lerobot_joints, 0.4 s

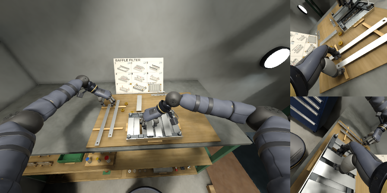R joints 77 39 -88 108 95 -54 -28, 442 -27 910, 1 0 -100, -4 100 0, 30, tips 15 23 124, 24 68 125, 6 69 125, -10 43 56, -22 42 50. L joints 73 39 -72 53 112 -79 -79, 626 265 899, 0 0 -100, -4 100 0, 39, tips 15 -20 125, 24 -74 126, 6 -74 126, -10 -40 66, -21 -39 60. Torso joints 680. Base. Camera 135 0 1400, 76 0 -65, -1 -100 0
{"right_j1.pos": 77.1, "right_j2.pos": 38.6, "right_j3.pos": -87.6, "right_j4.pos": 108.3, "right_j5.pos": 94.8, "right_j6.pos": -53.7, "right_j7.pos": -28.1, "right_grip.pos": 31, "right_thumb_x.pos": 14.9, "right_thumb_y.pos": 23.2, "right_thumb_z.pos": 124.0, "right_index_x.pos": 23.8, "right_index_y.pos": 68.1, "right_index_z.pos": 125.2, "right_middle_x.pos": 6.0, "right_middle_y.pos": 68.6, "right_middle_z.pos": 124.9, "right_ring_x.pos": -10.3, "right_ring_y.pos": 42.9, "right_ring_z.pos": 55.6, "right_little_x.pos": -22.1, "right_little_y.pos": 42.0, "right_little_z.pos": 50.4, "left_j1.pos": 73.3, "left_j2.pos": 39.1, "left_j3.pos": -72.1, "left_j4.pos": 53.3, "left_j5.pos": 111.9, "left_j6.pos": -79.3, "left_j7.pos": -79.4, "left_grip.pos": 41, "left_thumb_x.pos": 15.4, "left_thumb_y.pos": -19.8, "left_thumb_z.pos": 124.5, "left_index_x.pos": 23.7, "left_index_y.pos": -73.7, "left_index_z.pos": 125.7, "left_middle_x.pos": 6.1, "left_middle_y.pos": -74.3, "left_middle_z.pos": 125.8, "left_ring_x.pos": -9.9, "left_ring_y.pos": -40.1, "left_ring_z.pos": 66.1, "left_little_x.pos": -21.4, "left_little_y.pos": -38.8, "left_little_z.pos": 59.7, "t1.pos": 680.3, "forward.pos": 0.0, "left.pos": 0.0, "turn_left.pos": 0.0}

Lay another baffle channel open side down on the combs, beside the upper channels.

{"right_j1.pos": 76.1, "right_j2.pos": 39.3, "right_j3.pos": -88.3, "right_j4.pos": 110.0, "right_j5.pos": 91.2, "right_j6.pos": -51.5, "right_j7.pos": -27.3, "right_grip.pos": 16, "right_thumb_x.pos": 18.0, "right_thumb_y.pos": 52.6, "right_thumb_z.pos": 114.3, "right_index_x.pos": 21.8, "right_index_y.pos": 52.3, "right_index_z.pos": 120.4, "right_middle_x.pos": 5.5, "right_middle_y.pos": 55.0, "right_middle_z.pos": 119.9, "right_ring_x.pos": -10.6, "right_ring_y.pos": 43.2, "right_ring_z.pos": 55.5, "right_little_x.pos": -21.4, "right_little_y.pos": 41.2, "right_little_z.pos": 50.8, "left_j1.pos": 73.3, "left_j2.pos": 39.1, "left_j3.pos": -72.1, "left_j4.pos": 53.4, "left_j5.pos": 111.8, "left_j6.pos": -79.3, "left_j7.pos": -79.4, "left_grip.pos": 41, "left_thumb_x.pos": 15.3, "left_thumb_y.pos": -20.1, "left_thumb_z.pos": 124.5, "left_index_x.pos": 23.7, "left_index_y.pos": -74.4, "left_index_z.pos": 124.9, "left_middle_x.pos": 6.1, "left_middle_y.pos": -73.7, "left_middle_z.pos": 125.9, "left_ring_x.pos": -9.8, "left_ring_y.pos": -40.1, "left_ring_z.pos": 65.6, "left_little_x.pos": -20.7, "left_little_y.pos": -38.9, "left_little_z.pos": 59.7, "t1.pos": 680.3, "forward.pos": 0.0, "left.pos": 0.0, "turn_left.pos": 0.0}
